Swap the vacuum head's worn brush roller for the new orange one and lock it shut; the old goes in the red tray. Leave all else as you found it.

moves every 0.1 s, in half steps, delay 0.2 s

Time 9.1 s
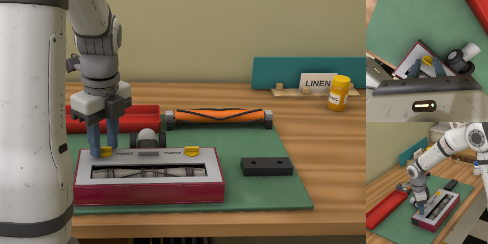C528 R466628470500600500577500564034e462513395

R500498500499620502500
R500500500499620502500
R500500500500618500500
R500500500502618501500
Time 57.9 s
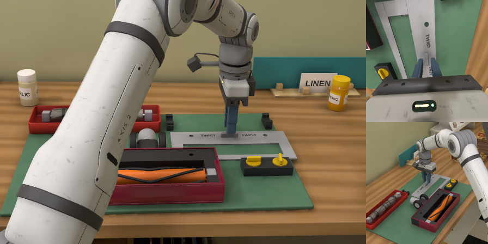C528 R530636509500600500492500600020e493542431

R500506500
hold
R498500499500500500480
hold
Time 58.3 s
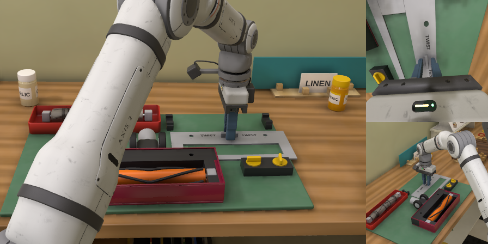C528 R530640510500600500492500600020e493543432

hold
hold
hold
hold
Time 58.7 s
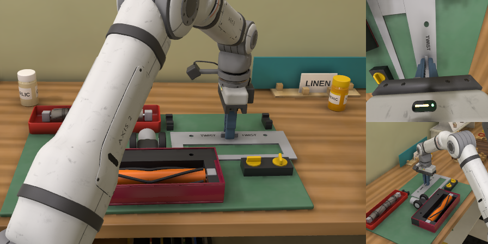C528 R530640510500600500492500600008e493543432

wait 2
R500484500
R500464500
R500436500
R500416497
R490410490
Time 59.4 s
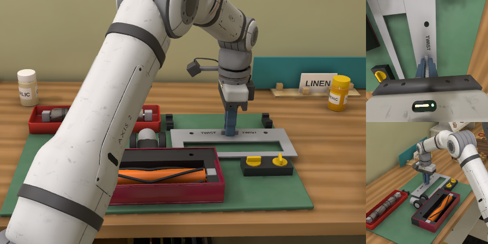C528 R530637510500600500492500600007e493542431

R476420476
R449450455
R428478433
R415496420500498500500
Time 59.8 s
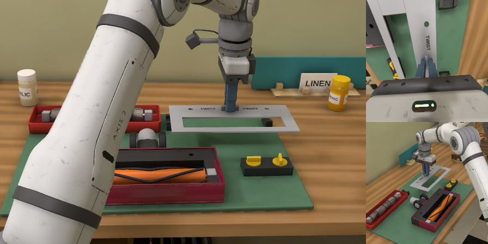C528 R528621508500600500492500600007e490535426

R411498416
R411500416
R409500418
R411500419
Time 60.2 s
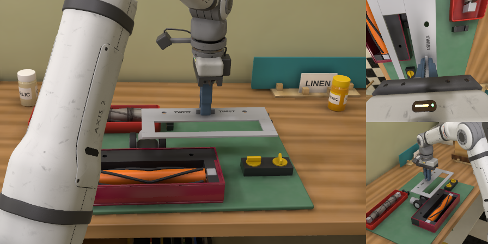C528 R510618491500600501492499600007e478520408

R414502422
R430516434
R449534452
R473542476
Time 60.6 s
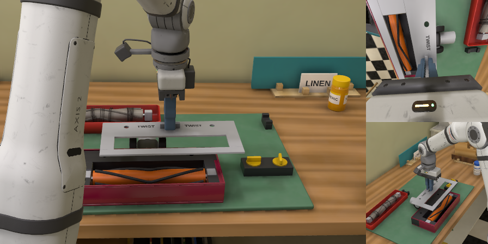C528 R493618475501600501492499600007e469513395

R489538491
R498522499
hold
hold
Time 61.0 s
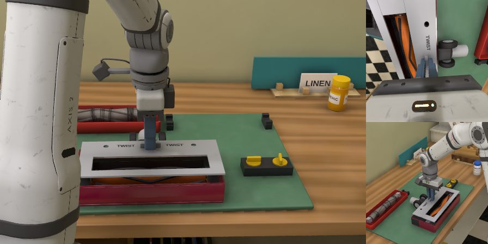C528 R488625470500600500492500600007e469513395

hold
R499504502
R496506502
R494510501
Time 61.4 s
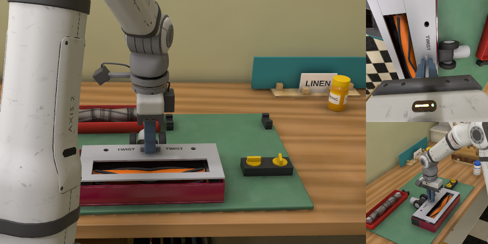C528 R488626470500600500492500600007e469514396

R496508499
R498508499
R500508500500500500511
hold
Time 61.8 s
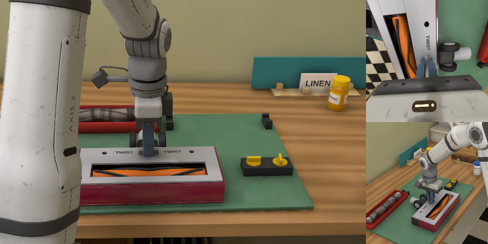C528 R487628470500600500492500600007e469514397

hold
hold
hold
hold
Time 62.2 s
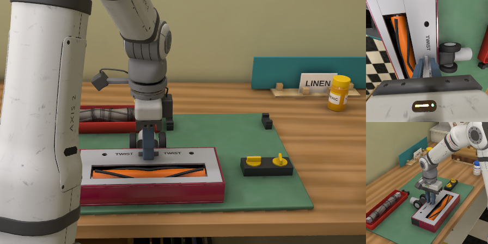C528 R487629470500600500492500600018e469514397

R500484500
R504470501
R523458503
R546460503
R579472509
R602488512
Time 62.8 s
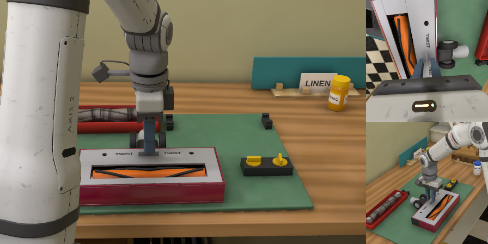C528 R490623471500600500492500600018e469513394

R616500515
R618502515
R618500512
R617500514
